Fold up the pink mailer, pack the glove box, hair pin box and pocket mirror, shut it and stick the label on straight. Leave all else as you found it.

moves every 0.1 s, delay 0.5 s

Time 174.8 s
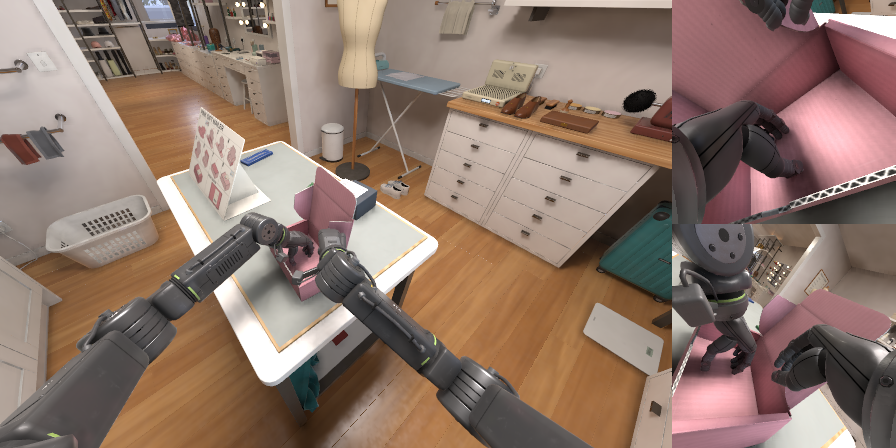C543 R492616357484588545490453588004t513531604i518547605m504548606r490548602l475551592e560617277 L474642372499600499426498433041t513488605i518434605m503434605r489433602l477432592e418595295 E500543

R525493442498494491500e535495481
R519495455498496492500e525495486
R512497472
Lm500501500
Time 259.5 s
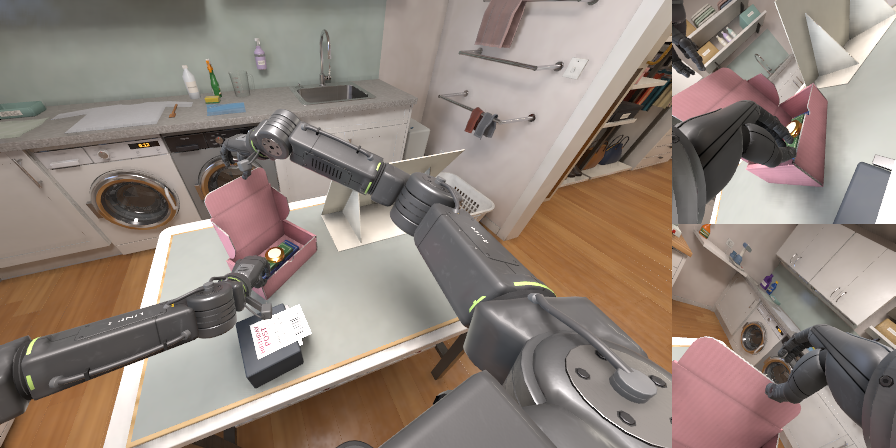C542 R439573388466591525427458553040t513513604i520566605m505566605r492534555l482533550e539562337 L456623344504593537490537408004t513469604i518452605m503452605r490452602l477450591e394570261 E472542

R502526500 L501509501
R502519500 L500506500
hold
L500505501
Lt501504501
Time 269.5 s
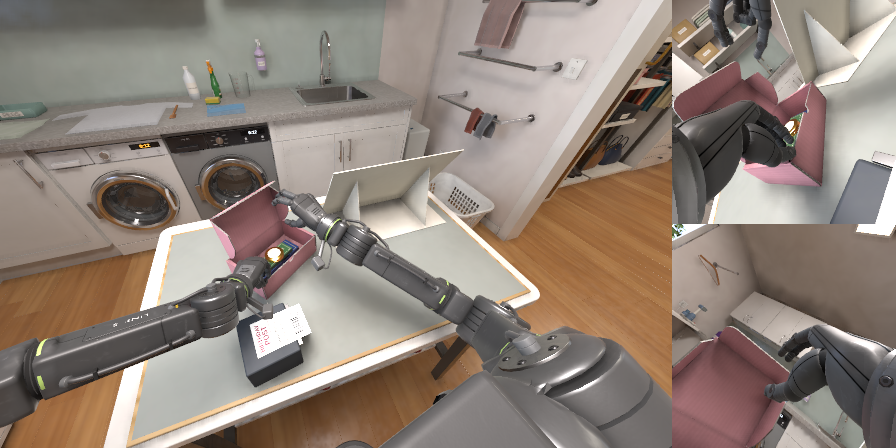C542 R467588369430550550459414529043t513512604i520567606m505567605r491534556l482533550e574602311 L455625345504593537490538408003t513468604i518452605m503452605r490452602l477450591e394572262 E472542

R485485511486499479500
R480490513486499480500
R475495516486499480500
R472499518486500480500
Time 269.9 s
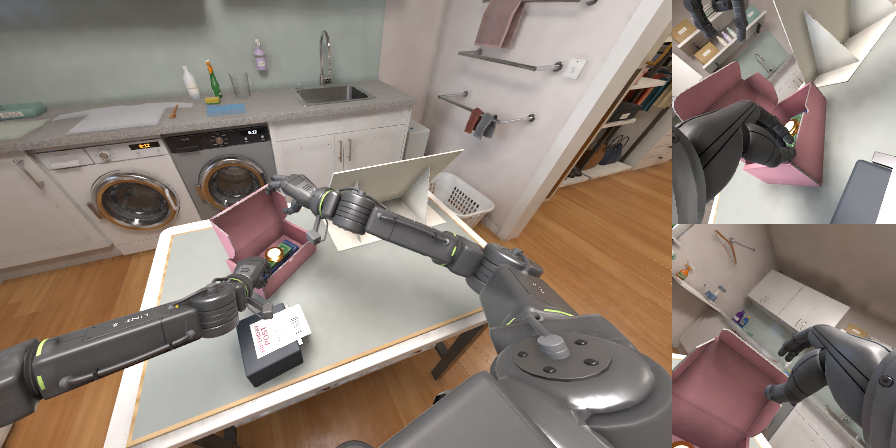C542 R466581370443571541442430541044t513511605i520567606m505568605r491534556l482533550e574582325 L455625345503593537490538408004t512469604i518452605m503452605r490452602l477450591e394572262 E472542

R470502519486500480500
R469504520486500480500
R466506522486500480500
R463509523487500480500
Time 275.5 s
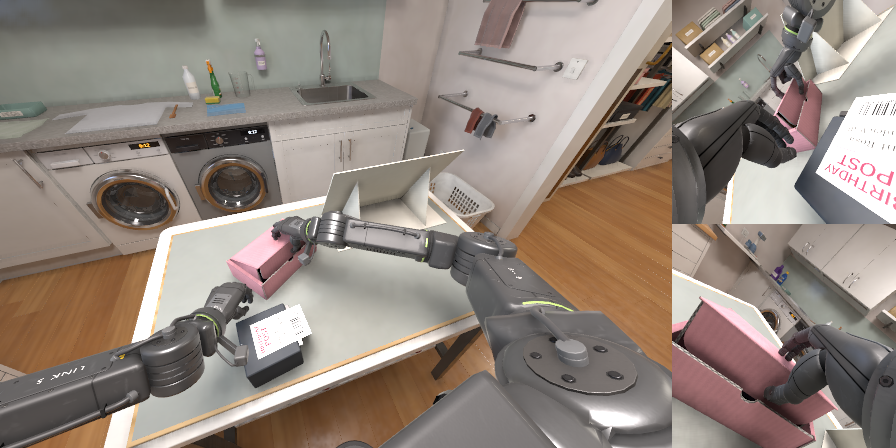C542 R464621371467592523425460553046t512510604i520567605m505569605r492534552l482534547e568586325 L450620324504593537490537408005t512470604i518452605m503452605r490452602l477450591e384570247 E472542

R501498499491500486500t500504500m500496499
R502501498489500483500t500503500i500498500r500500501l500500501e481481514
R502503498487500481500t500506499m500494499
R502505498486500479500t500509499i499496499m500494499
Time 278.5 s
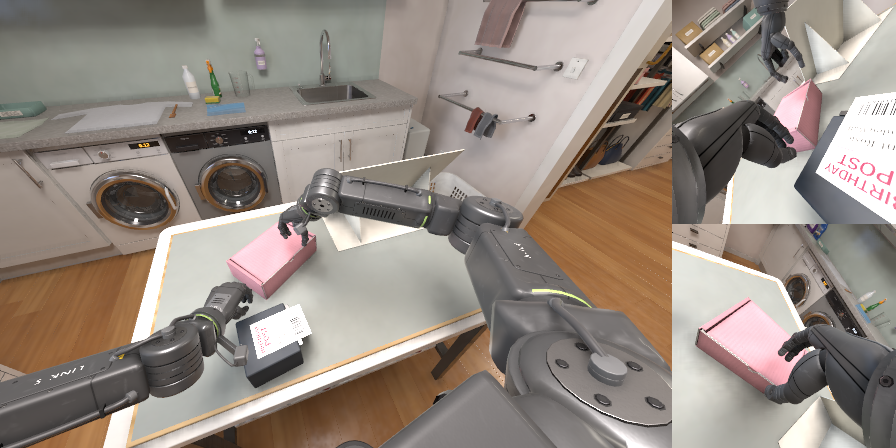C542 R474609365500600500418501558044t513511604i520568605m506568605r492534555l482533550e566571332 L450620324504593537490537408005t512470604i518452605m503452605r490452602l477450591e384569247 E472542

hold
R507498491501494506500i500499500m500498500e516498495 L485497483
R514498484501489512500t501511499i499494499m499495499r500500499 L469494467499501500500
R521497478502484516500t500502500i500498500m500498500r499500500 L456492453498501500500e473480437
R522497475501483518500t500508500i500496500m500496500 L452491447497501500500e476476429
R523497476501482518500t501520495i499489498m500489497r500500498l500501498 L451492446
R522498478500482518500t500505500i500497500m500498500r501500500l501500500 L451492447497500500500
R522499479501482518500t499492501i500503500m500503501r500500501l500500501 L451492448497500501500
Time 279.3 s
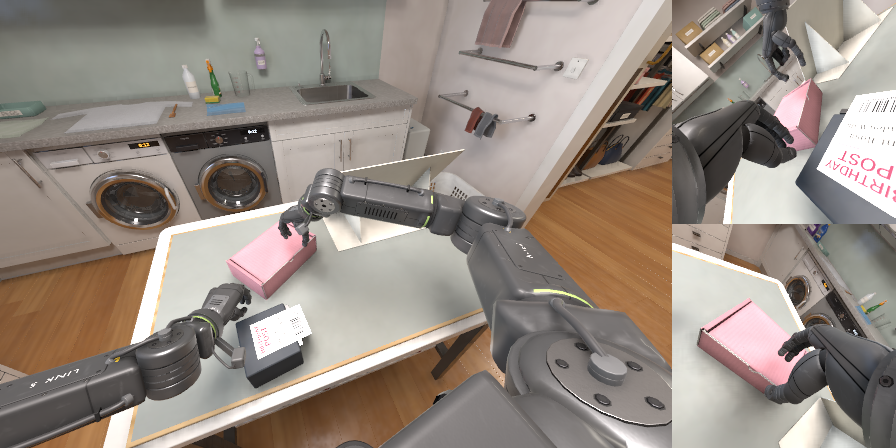C542 R475609363496600500416496554040t513513604i520566605m505566605r492534555l482533550e570570330 L447620320504593537490537408004t512469604i518452605m503452605r490452602l477450591e381568241 E472542

R521498479501482519500 L451492447496501501500
R521498479501482519500 L450491447496501501500
R521498479501482519500t500497500 L451492446
R521498480501483519500 L451492447497500500500
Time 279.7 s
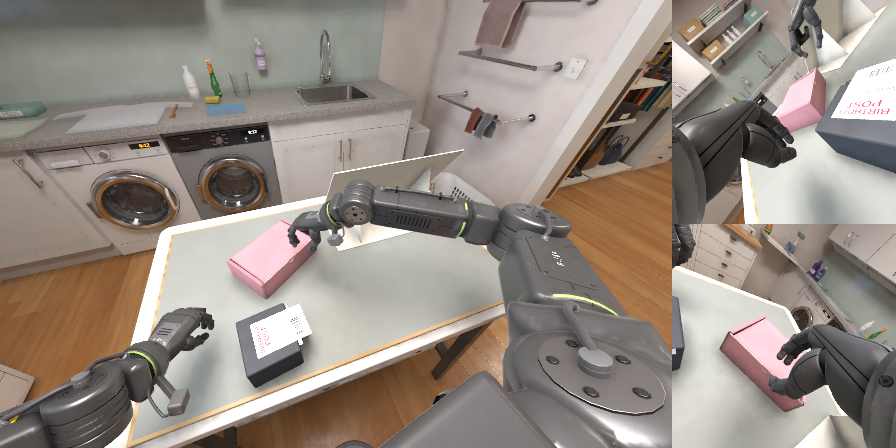C542 R481609356477597499409479537016t514528602i519557604m505558603r492534554l482533549e583570324 L431617304504594535489535407004t512469604i518452605m503452605r490452602l477450591e374561218 E472542

R521498481501483519500 L451492447497500499500
R521498481501482519500 L451491448e537489434
R520498480501482519500e506510489 L450491448498501500500e537484444
R520498480501482520500e507518484 L449490448498501501500e537485453
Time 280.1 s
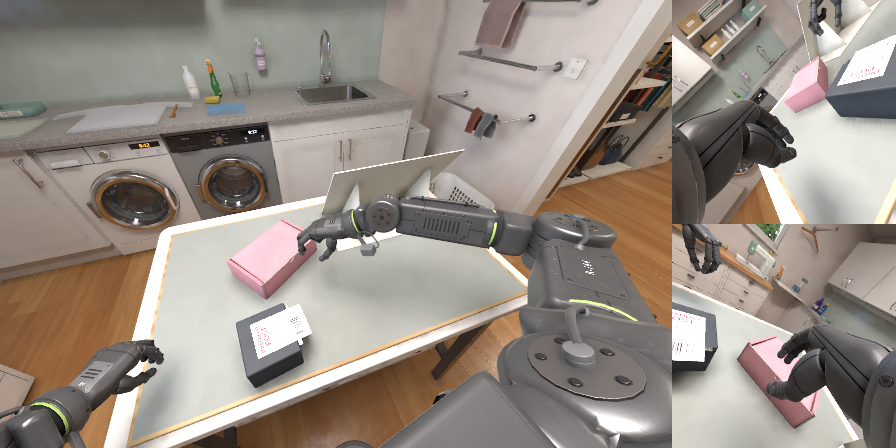C542 R487608349459591494410461518035t512515604i519563605m505563605r491534556l482533550e593569317 L415615288503595531488531406004t512469604i518452605m503452605r490452602l477450591e376556190 E472542

R521498480501482520500e505524483 L451490450e534492460
R521498479501482519500e502530482 L465492463
R522499479501482519500e499533482 L480494479
R522499479501482519500e495535482
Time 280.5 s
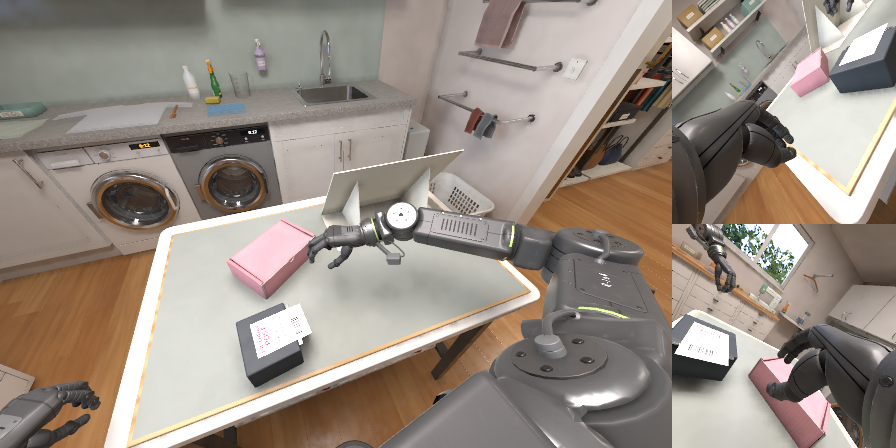C542 R493608343444582486418443501036t512515604i519563605m505563605r491534556l482533550e598573312 L399613272504596527488528405004t512469604i518452605m503452605r490452602l477450591e387553168 E472542

R521500480500483518500e494532484 L498499497499500500500
R516500485500487513500e494522489 L500500499
hold
hold
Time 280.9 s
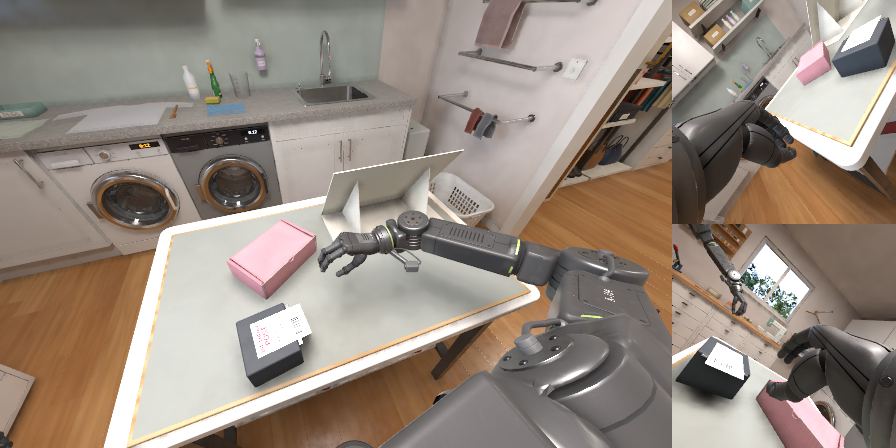C542 R499606336432569475432428485036t512515604i519563605m505563605r491534556l482533550e599580306 L387610259503596526487527404004t512469604i518452605m503452605r490452602l477450591e396551158 E472542

hold
R501500499
hold
hold
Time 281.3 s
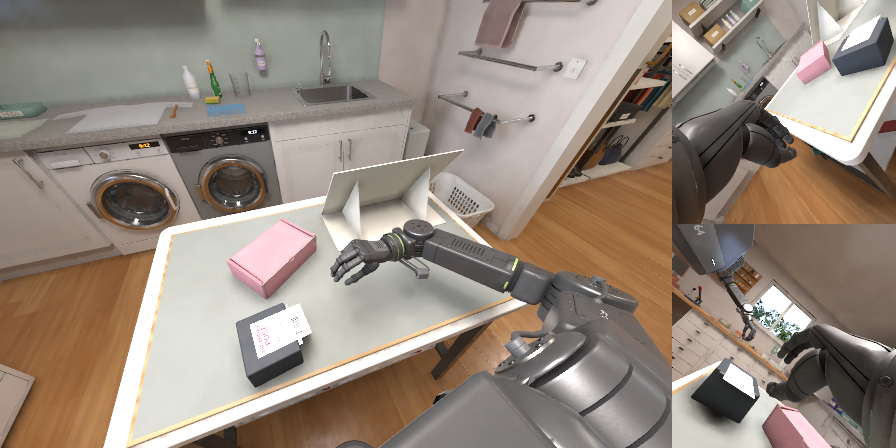C542 R504606331426558465448418475036t512515604i519563605m505563605r491534556l482533550e598588302 L386610259503597526487526404004t512469604i518452605m503452605r490452602l477450591e397550157 E472542

hold
R501500499
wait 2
R488517493
R474534487
R462547481
R456548478
R451540475e469533497
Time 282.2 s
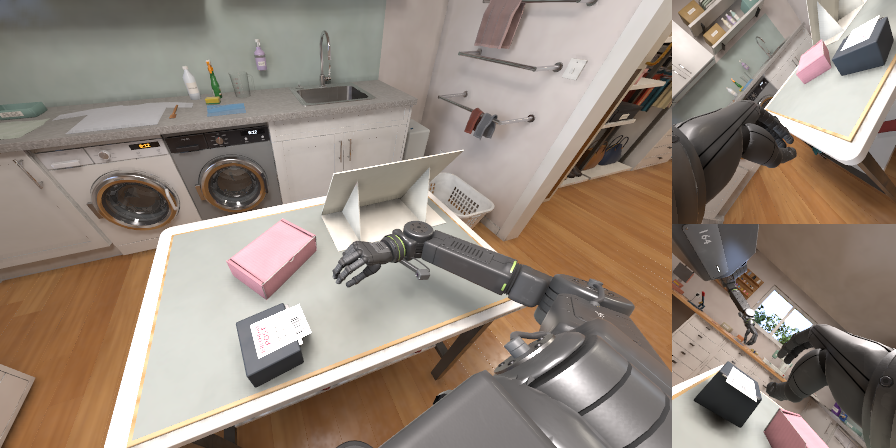C542 R504606330426557464449418475036t512515604i519563605m505563605r491534556l482533550e597589302 L386610259503597525487526404004t512469604i518452605m503452605r490452602l477450591e396550157 E472542

R448529473e470528499
R461517479e478518500
R477507487501501500500
hold
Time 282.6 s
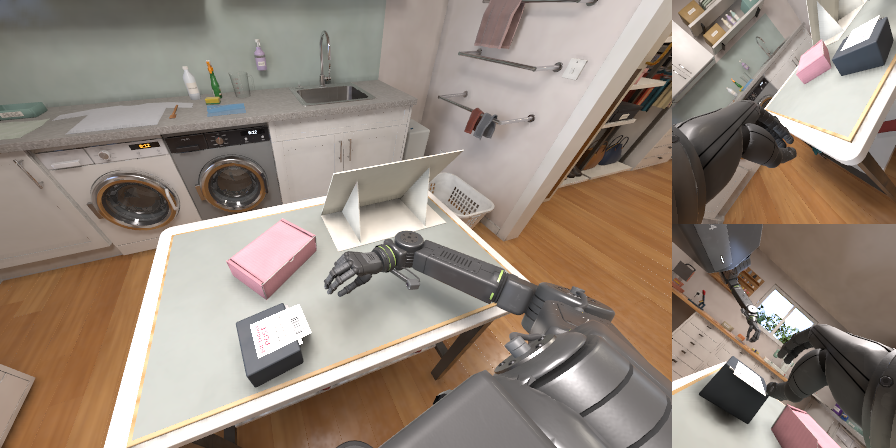C542 R496617327426557464449418475036t512515604i519563605m505563605r491534556l482533550e590598301 L386610259503597525487526404004t512469604i518452605m503452605r490452602l477450591e396550157 E472542

R499500498
hold
hold
hold
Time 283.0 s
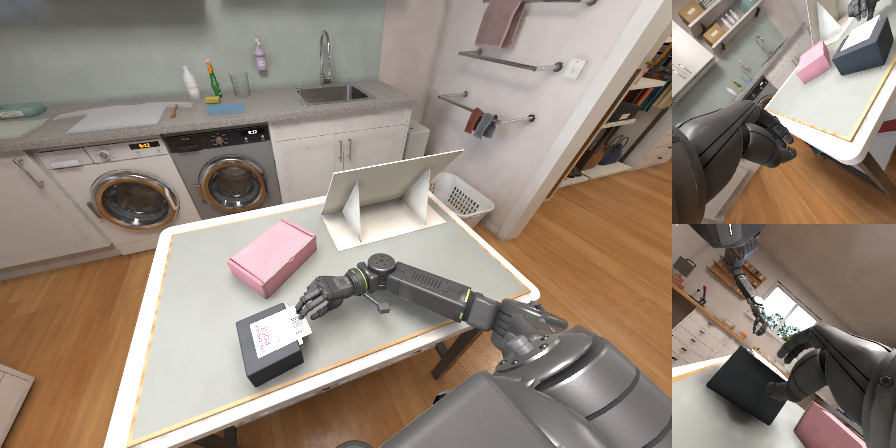C542 R482626320426557464449418475036t512515604i519563605m505563605r491534556l482533550e582605301 L386610259503597525487526404004t512469604i518452605m503452605r490452602l477450591e397550157 E472542

Rt500503500i500498500m500497500
Rt500505500i500496500m500495500
Rm500495500
Rt500504500i500496500m500495500
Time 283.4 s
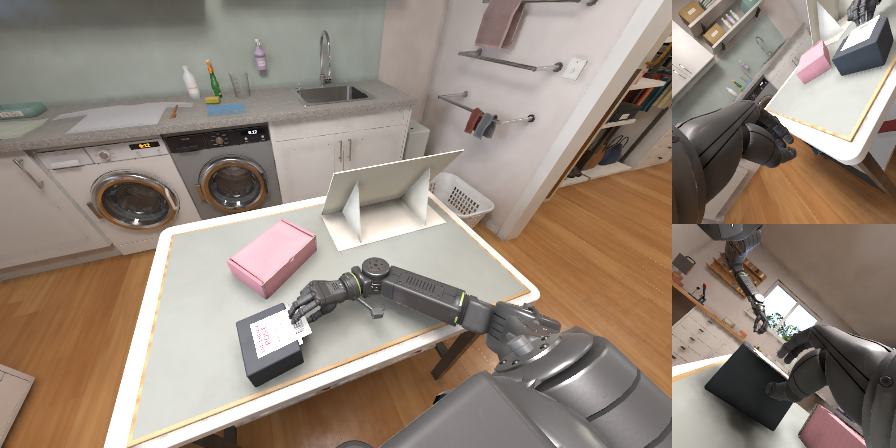C542 R480626319426557465448418475036t512515604i519563605m505563605r491534556l482533550e582606300 L386610259503597525487526404004t512469604i518452605m503452605r490452602l477450591e397550157 E472542

Rt500504500i500497500m500495500
Ri500497500m500495500
Rt500504500i500497500m500495500
Rt500504500i500497500m500495500
Ri500497500m500495500
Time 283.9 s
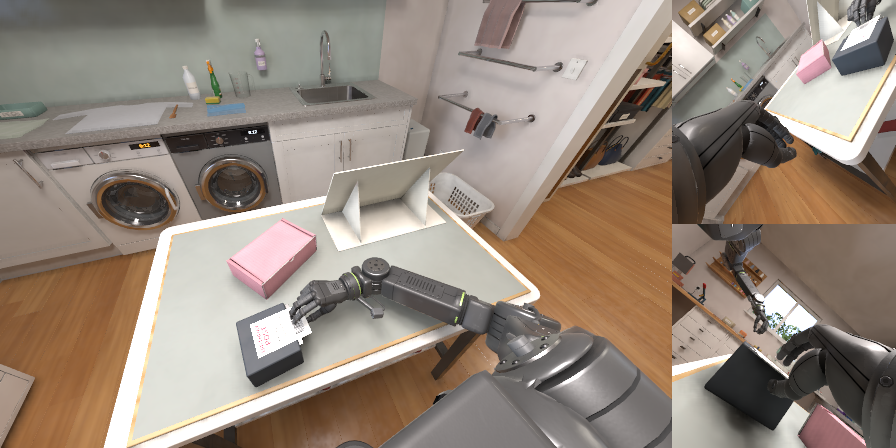C542 R480626319426557465448418475026t512520604i519559605m505558605r491534556l482533550e582606301 L386610259503597525487526404004t512469604i518452605m503452605r490452602l477450591e397550157 E472542

Rt500504500i500497500m500495500
Rt500504500i500496500m500495500
Rt500504500m500495500
Rt500504500i500496500m500499499
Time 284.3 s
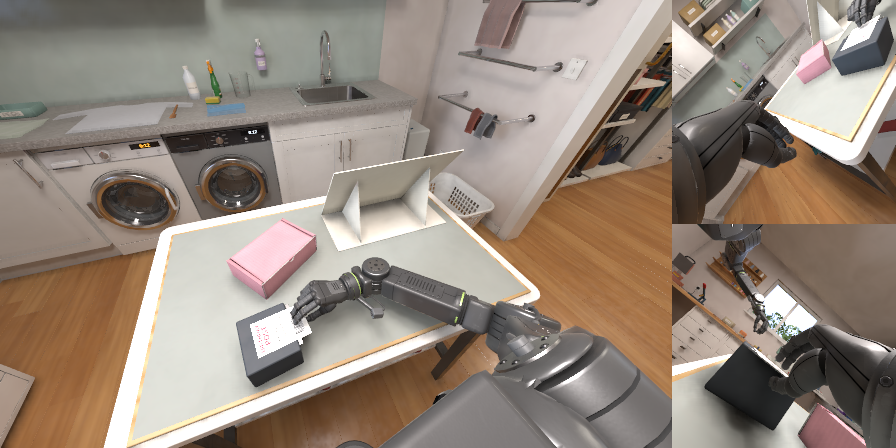C542 R480626319426557465448418475016t513524604i519555605m505552605r491534556l482533550e582606300 L386610259503597525487526404004t512469604i518452605m503452605r490452602l477450591e397550157 E472542

Rt500504500i500496500m500500499
Rt500501500i500496500
Rt500499500i500496500
Ri500496500
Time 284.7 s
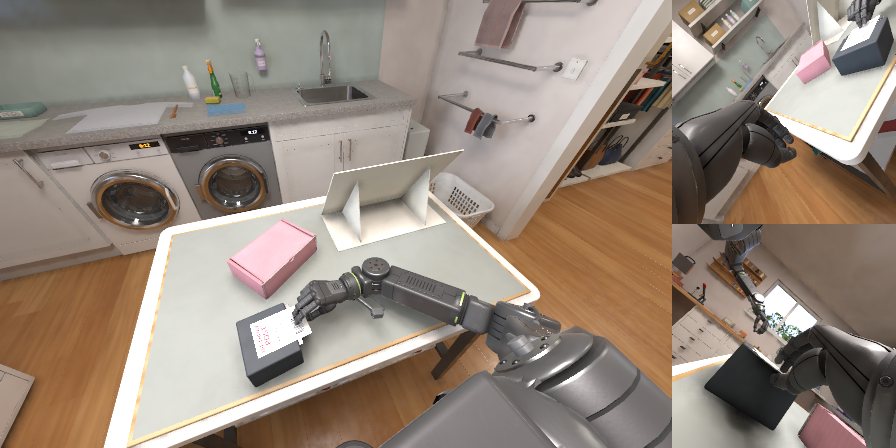C542 R480626319426557465449418475008t513529604i519551605m505547606r491534556l482533550e582606301 L386610259503597525487526404004t512469604i518452605m503452605r490452602l477450591e397550157 E472542

Rt500504499i500500499m500498499
Rt501509498i499498499m500496499r500500498l501500498
hold
Rm499496498r500500497l501500498
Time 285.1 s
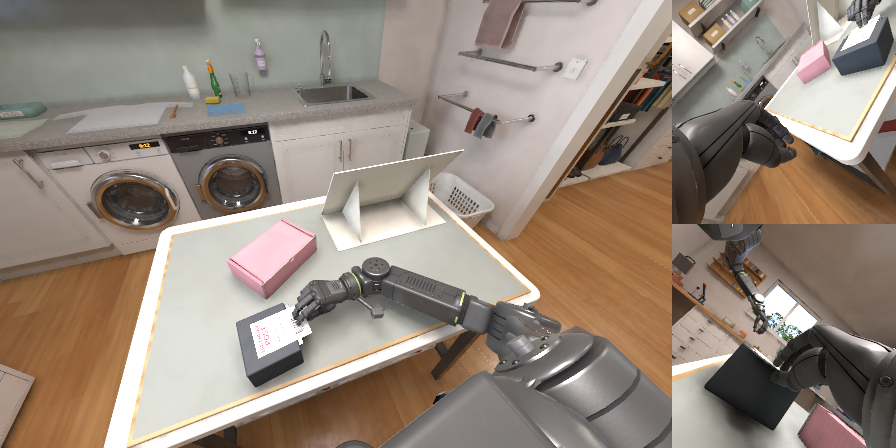C542 R480626319426557465449418475005t513530605i520547605m506548605r491534556l482533550e582606300 L386610259503597525487526404004t512469604i518452605m503452605r490452602l477450591e397550157 E472542

Ri500497499l500500498
Rt501506498r500500498l500500498
Ri500496499m500495498r500500498l500500498
Rr500500498l501501498
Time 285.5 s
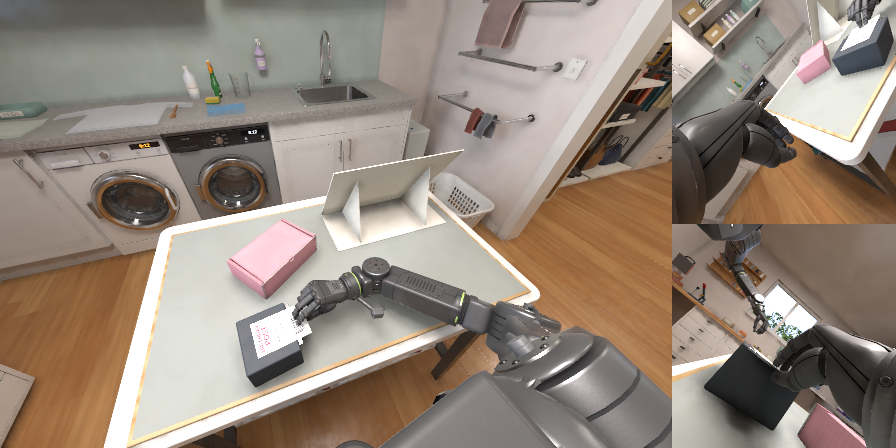C542 R480626319426557465449418475002t513533604i519547605m506548606r491534554l482533549e582606301 L386610259503597525487526404004t512469604i518452605m503452605r490452602l477450591e397550157 E472542

Ri499496498r500500498
Rr500500498l500500498
R501497499t500506498r500500498l500500498
R501491499r500501498
R501485499
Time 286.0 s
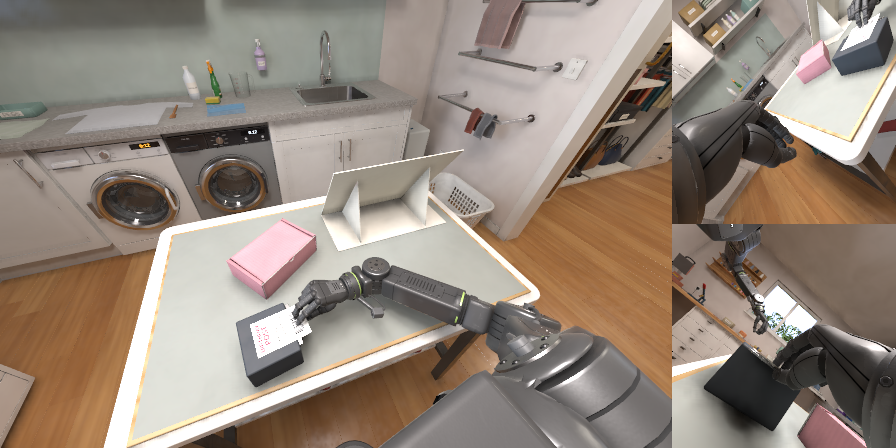C542 R480626319426557465449418475001t513534604i520547605m506548605r492534551l482534546e582606301 L386610259503597525487526404004t512469604i518452605m503452605r490452602l477450591e397550157 E472542

R501480499
R501478500r500501499l500501499
R501477500
R501477500t501505498
R501477499r500501499
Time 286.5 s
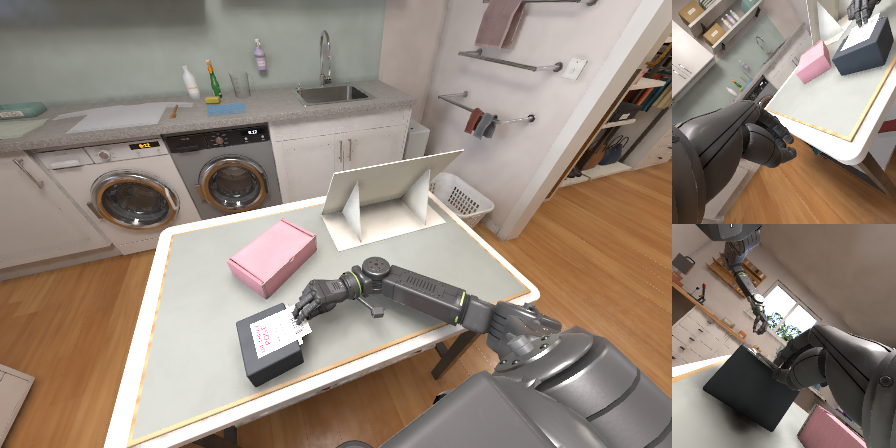C542 R480625319426557465449418475000t513535604i520546605m506546605r492534548l482534544e582605301 L386610259503597525487526404004t512469604i518452605m503452605r490452602l477450591e397550157 E472542

R504473500e508487507
R509465503e513481508
R514456506
R517451507e515480506
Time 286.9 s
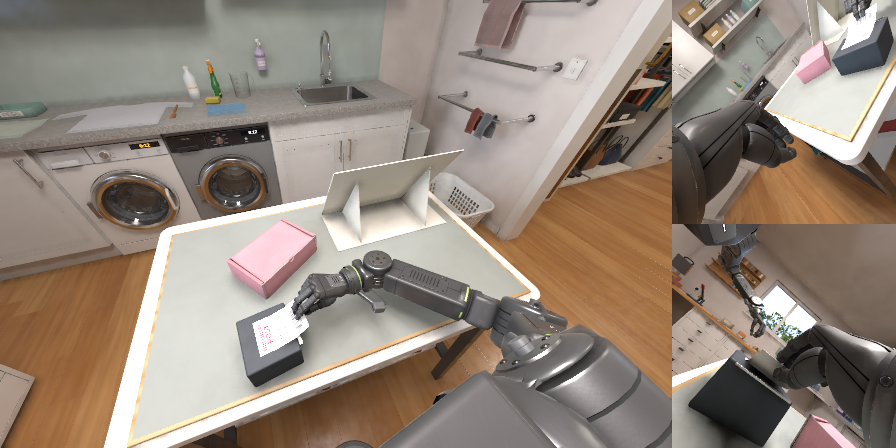C542 R480618319426557465448418475000t513536603i519545604m505545605r492535547l482535543e584603302 L386610259503597525487526404004t512469604i518452605m503452605r490452602l477450591e397550157 E472542

R515458506e511487502
R510473503e506495500
R505487501
hold
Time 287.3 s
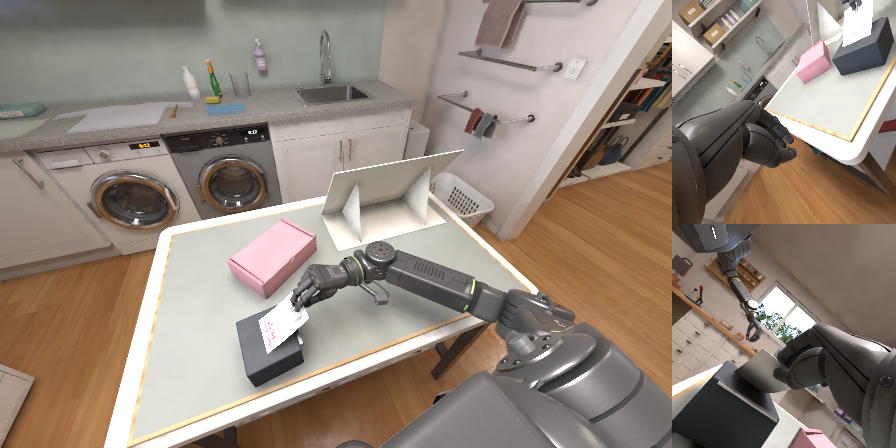C542 R482609320426558465448418475000t513536603i519545604m505545605r492536547l482535543e588598304 L386610259503597525487526404004t512469604i518452605m503452605r490452602l477450591e397550157 E472542

hold
hold
hold
Re495510495
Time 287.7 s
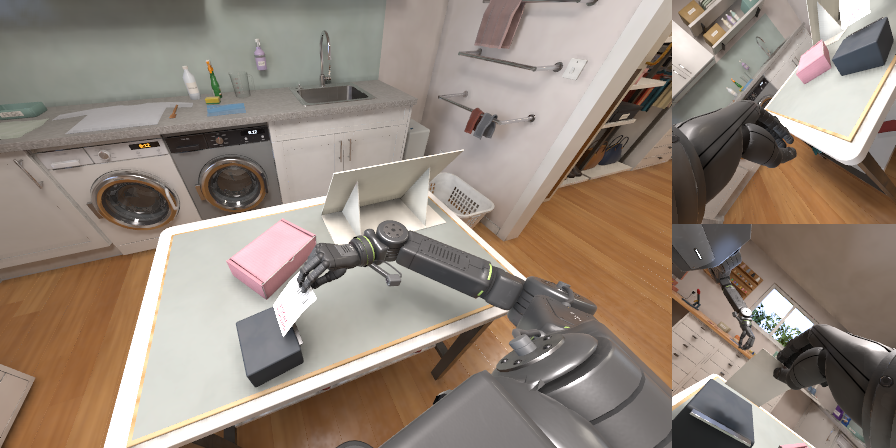C542 R486597322426558465448418475000t513536603i519545604m505545605r492536547l482535543e590594305 L386610259503597525487526404004t512469604i518452605m503452605r490452602l477450591e397550157 E472542

Re490520489
Re485528484
R499499505500504499500e484527484
R495499515499511496500e489518489
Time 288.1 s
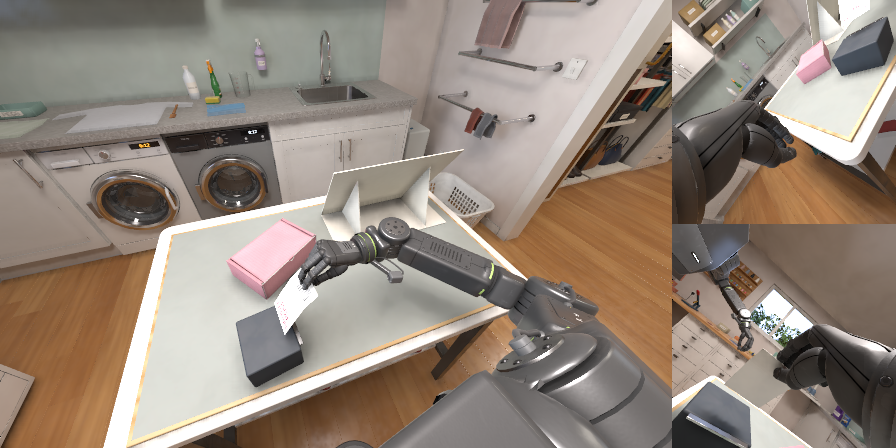C542 R486596322426557465448418475000t513536603i519545604m505545605r492536547l482535543e590594305 L386610259503597525487526404004t512469604i518452605m503452605r490452602l477450591e397550157 E472542

R492499524498518494500
R490498529498522492500
R489498531498524492500
R489498532499524492500
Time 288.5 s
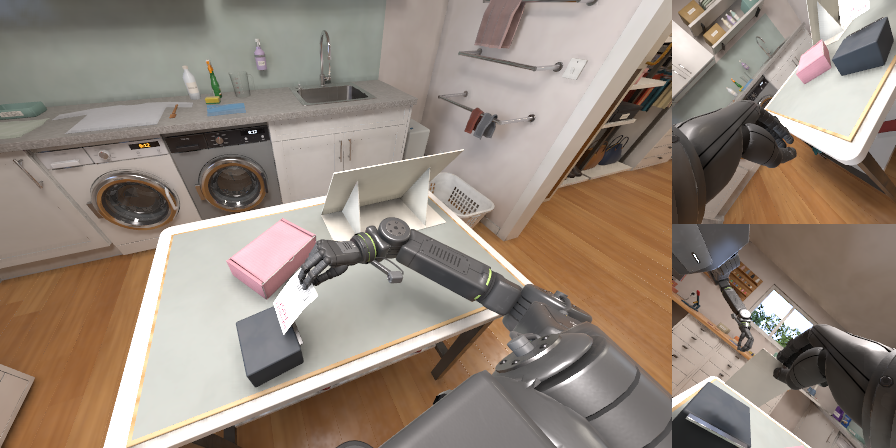C542 R486596322426557465449418475000t513536603i519545604m505545605r492536547l482535543e587601301 L386610259503597525487526404004t512469604i518452605m503452605r490452602l477450591e397550157 E472542

R489498532499524493500
R489497532499524493500
R489497532498525493500
R489498532499525493500
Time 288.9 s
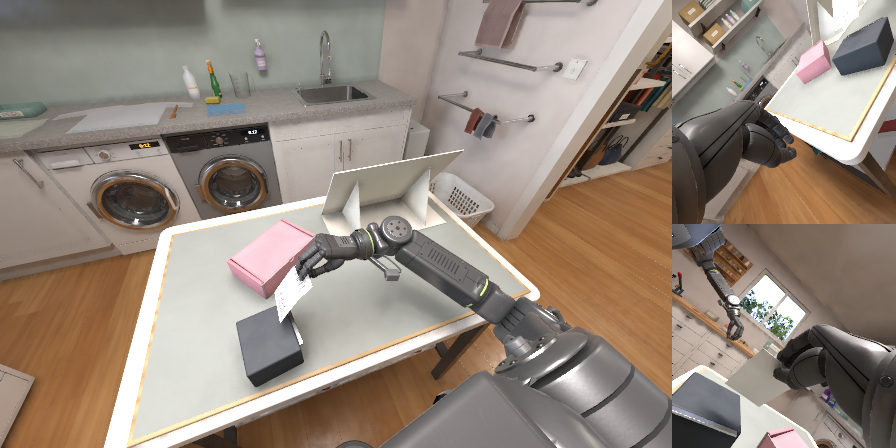C542 R483596329425562477440421487000t513536603i519545604m505545605r492536547l482535543e586602301 L386610259503597525487526404004t512469604i518452605m503452605r490452602l477450591e397550157 E472542

R489498533499525494500
R489499532500525497500
R489499532501524501500e486508506
R489500531502524504500e475532493
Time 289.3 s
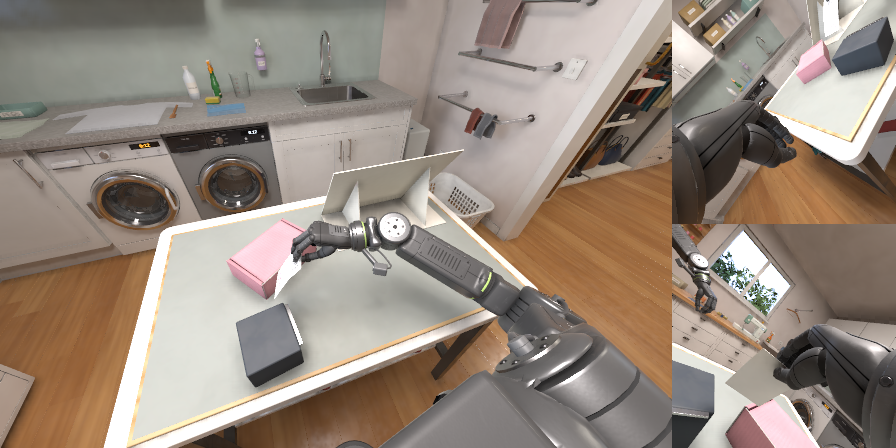C542 R479596340427568494432427505000t513536603i519545604m505545605r492536547l482535543e588596305 L386610259503597525487526404004t512469604i518452605m503452605r490452602l477450591e397550157 E472542

R489502530503524507500e466549481
R491505529504524510500e458558471
R492507528505523512500
R492508527505523513500
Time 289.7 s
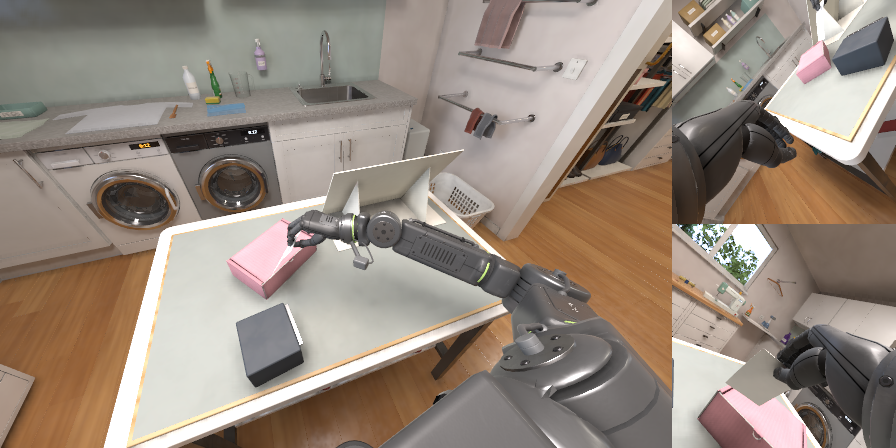C542 R476596351432573512431432525000t513536603i519545604m505545605r492536547l482535543e587591310 L386610259503597525487526404004t512469604i518452605m503452605r490452602l477450591e397550157 E472542

R494507522505519511500
R496505513503513507500
R499503506
hold
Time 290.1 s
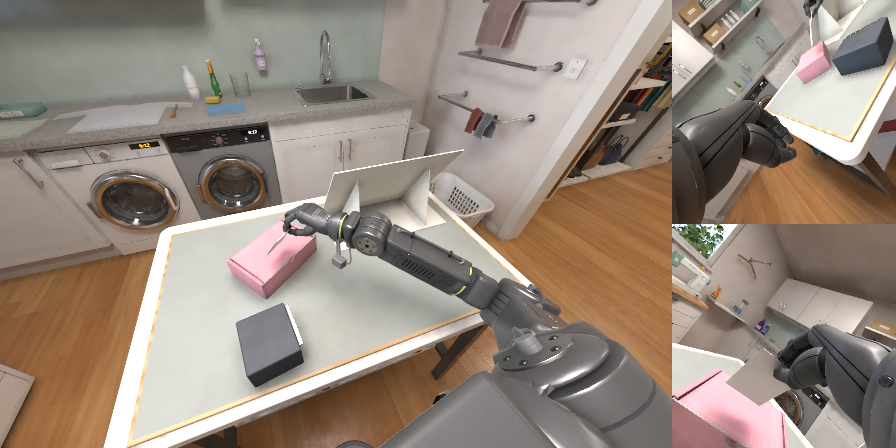C542 R472597361432567531444426538000t513536603i519545604m505545605r492536547l482535543e576607304 L386610258503597525487526404004t512469604i518452605m503452605r490452602l477450591e397550157 E472542

hold
hold
R491502507504497497500
R480506515507493495500
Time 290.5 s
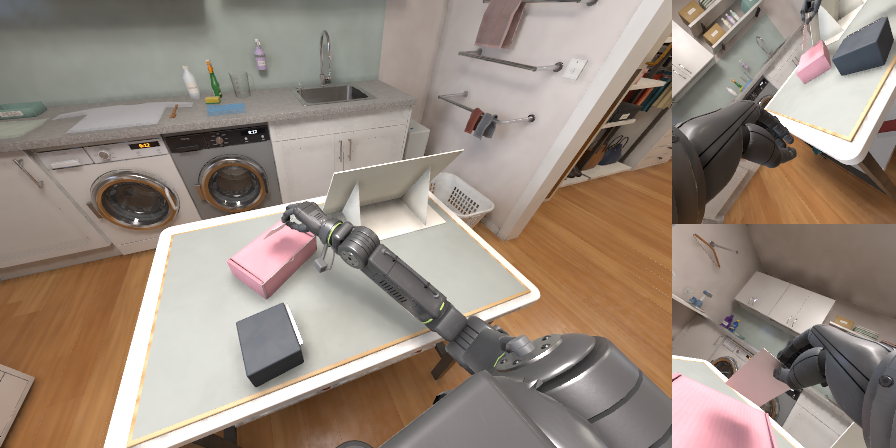C542 R470598369432558546461419544000t513536603i519545604m505545605r492536547l482535543e564617296 L386610259503597525487526404004t512469604i518452605m503452605r490452602l477450591e397550157 E472542

R474511521509492494500
R475515521508492495500t500505498i499497499
R483512515505495496500
hold
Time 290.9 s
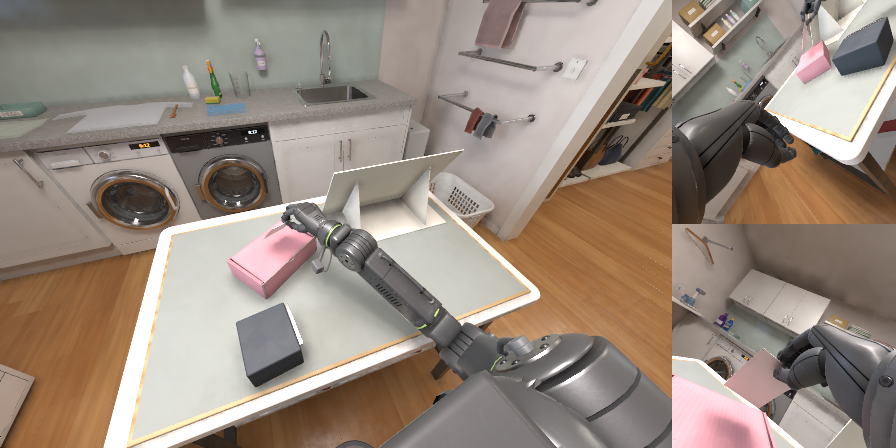C542 R470599369433557547462419544000t513536603i519545604m505545605r492536547l482535543e563617296 L386610259503597525487526404004t512469604i518452605m503452605r490452602l477450591e397550157 E472542

R498501502501499499500
hold
hold
R501500500
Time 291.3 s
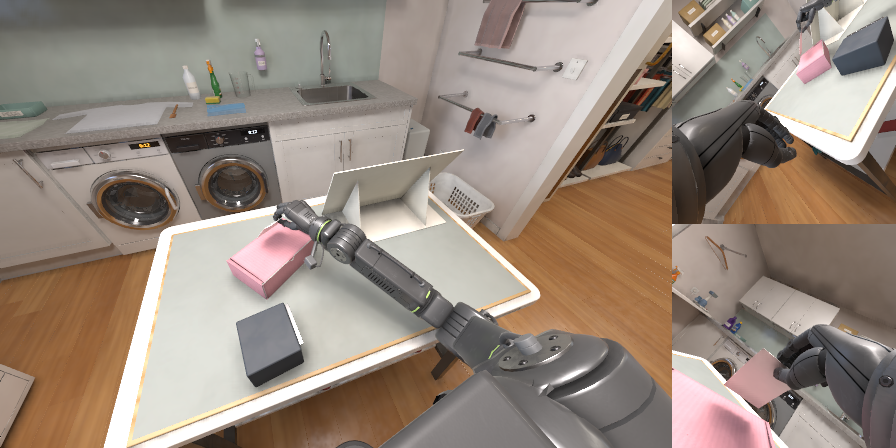C542 R462602375433557547454418533000t513536603i519545604m505545605r492536547l482535543e562611307 L386610258503597525487526404004t512469604i518452605m503452605r490452602l477450591e397550157 E472542

R500502500
R499504500
R499507499
R500509499
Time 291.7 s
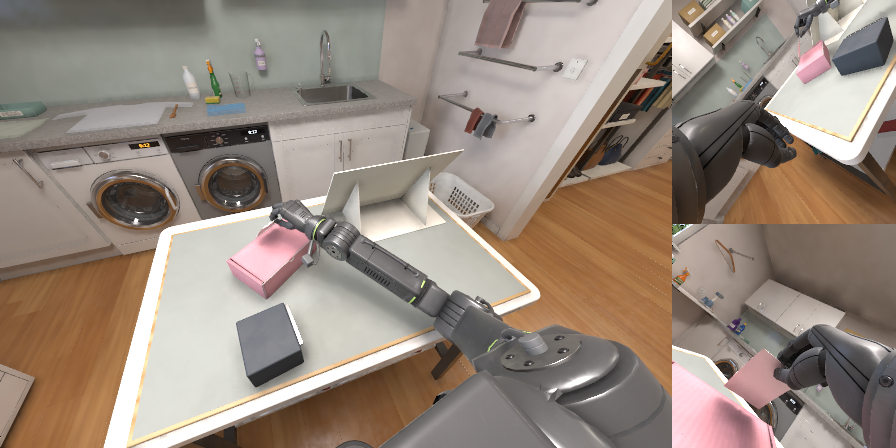C542 R460603376433557547452418531000t513536603i519545604m505545605r492536547l482535543e562610308 L386610258503597526487526404004t512469604i518452605m503452605r490452602l477450591e397550157 E472542

R501510499
R502510499
R503510498
R505511497
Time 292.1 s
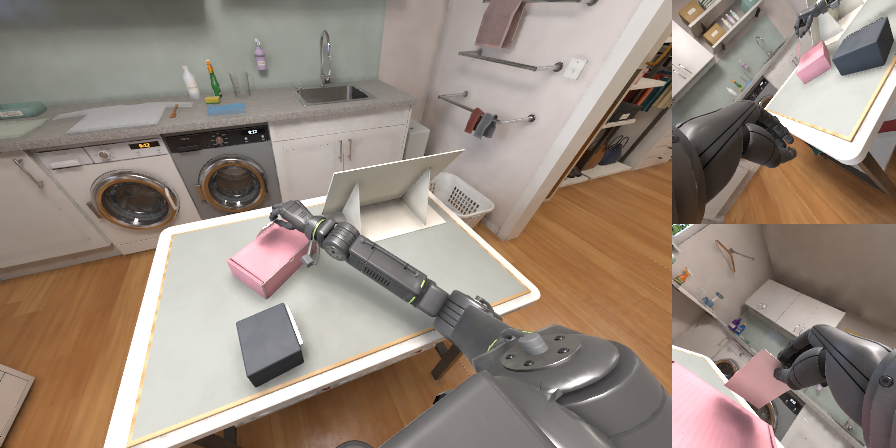C542 R460604376433557547452418531000t513536603i519545604m505545605r492536547l482535543e562610308 L386610258503597525487526404004t512469604i518452605m503452605r490452602l477450591e397550157 E472542

R507513496
R509516494
R511519493
R512521492
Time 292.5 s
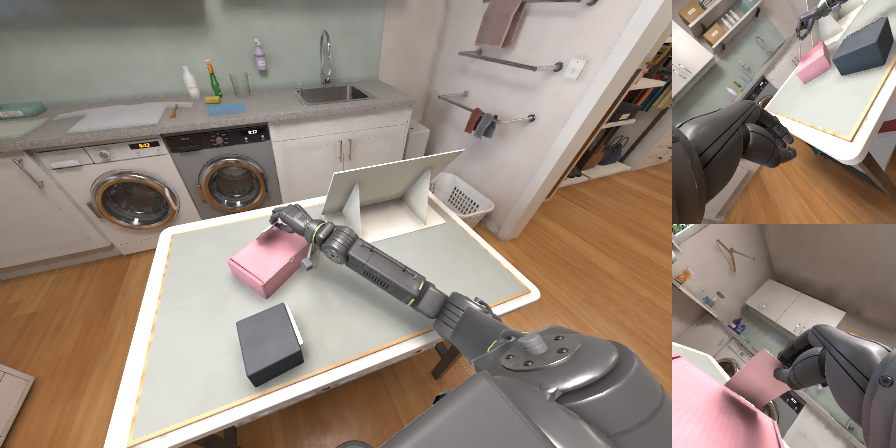C542 R460607376433557547452418531000t513536603i519545604m505545605r492536547l482535543e562611307 L386610258503597525487526404004t512469604i518452605m503452605r490452602l477450591e397550157 E472542

R511521493
R510522493
R509521494
R508521494
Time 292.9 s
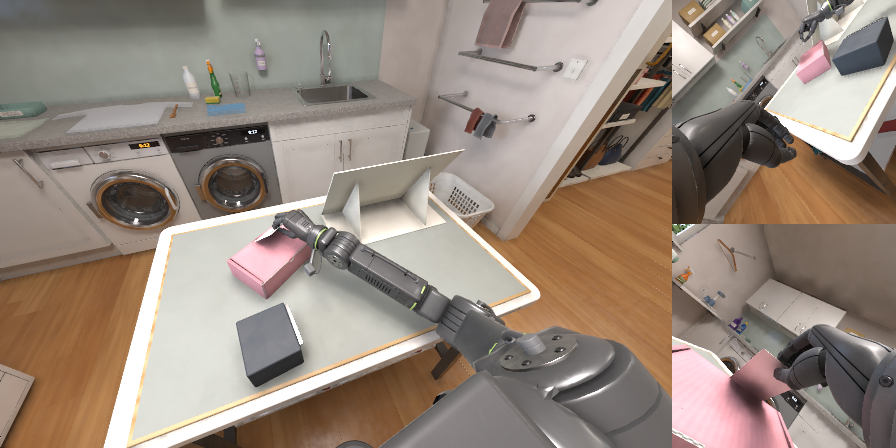C542 R462612375433557547452418531000t513536603i519545604m505545605r492536547l482535543e564612305 L386610258503597525487526404004t512469604i518452605m503452605r490452602l477450591e397550157 E472542

R506517496
hold
hold
R502501499
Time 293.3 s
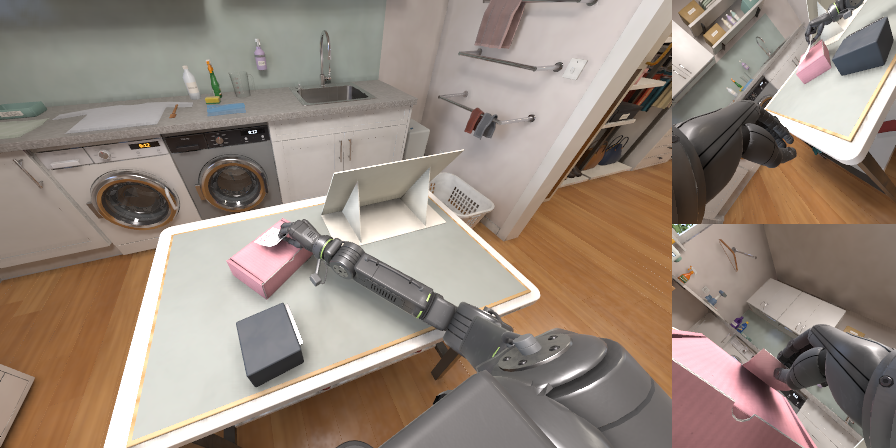C542 R465619373433557547452418532000t513536603i519545604m505545605r492536547l482535543e567613302 L386610258503597526487526404004t512469604i518452605m503452605r490452602l477450591e397550157 E472542

hold
hold
hold
hold
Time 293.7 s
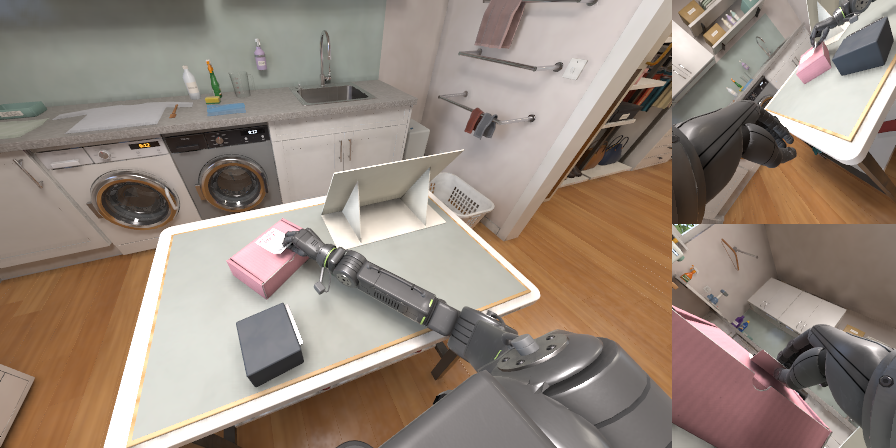C542 R466624372433557547452418531000t512536603i519545604m505545605r492536547l482535543e567613301 L386610258503597525487526404004t512469604i518452605m503452605r490452602l477450591e397550157 E472542

hold
R502498499
hold
hold
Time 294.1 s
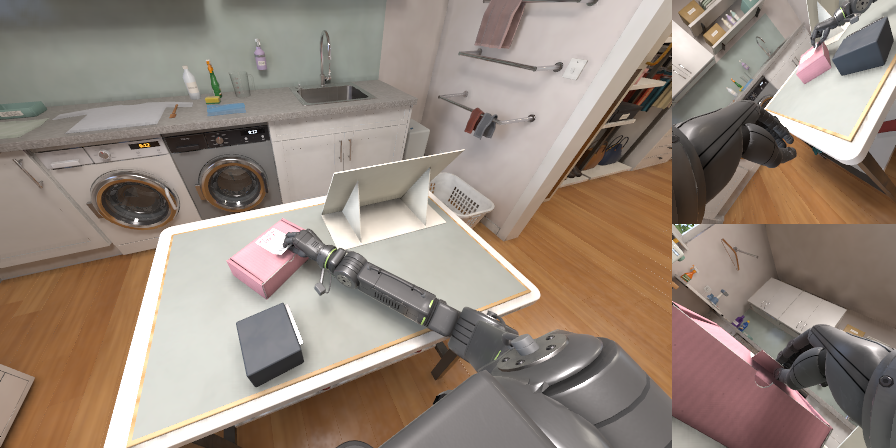C542 R467624372433557547452418531000t512535603i519545604m505545605r492536547l482535543e568613301 L386610258503597525487526404004t512469604i518452605m503452605r490452602l477450591e397550157 E472542

hold
R498496502497501497500t500504498m500498499
R494493503494502493500t500502500i500499500m500499500
R493492504491502488500t500499500i500501500m500501500
R495495503489501485500
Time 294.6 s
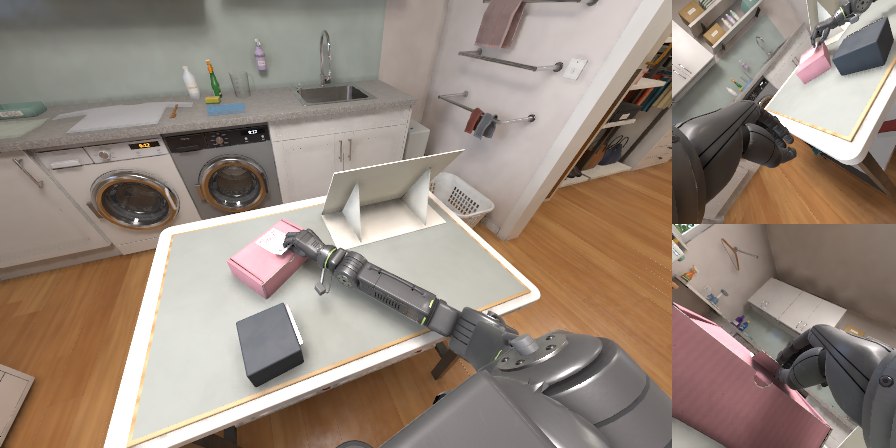C542 R467624372433558547452418532000t513535603i519545604m505545605r492536547l482535543e568613301 L386610258503597525487526404004t512469604i518452605m503452605r490452602l477450591e397550157 E472542

R497496503488501483500t500498500i500502500m500502500
R498498502488500483500t500497500i500503500m500503500
R498498502488500483500t500495500i500504500m500504500
R497499502488500483500t500486501i500510500m500510500r500499504l500500502
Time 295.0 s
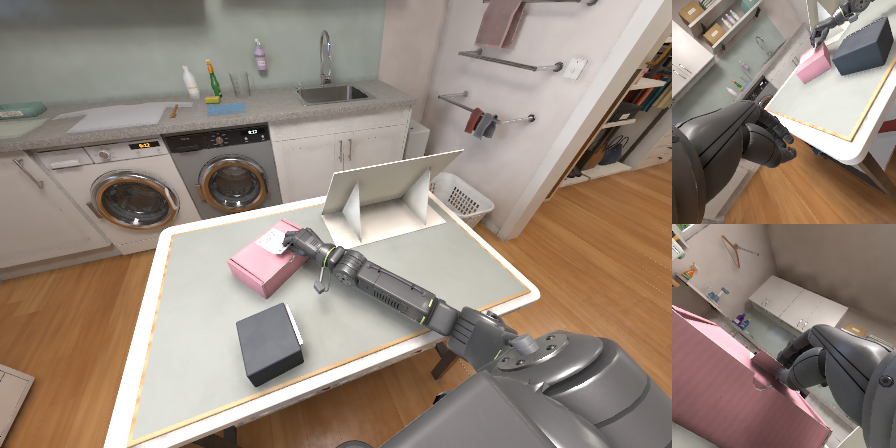C542 R466623372436562545449421535000t512535603i519545604m506545605r492536547l482535543e566613302 L386610258503597526487526404004t512469604i518452605m503452605r490452602l477450591e397550157 E472542

R497500503487500482500t500483502i501509501m500509501r500499503l500499503
R496501503487500481500t501483502r500498506l500498505
R496501503487500480500t501488501i501503501r500500503l500499503
R496500503487500480500m500501500r500500503
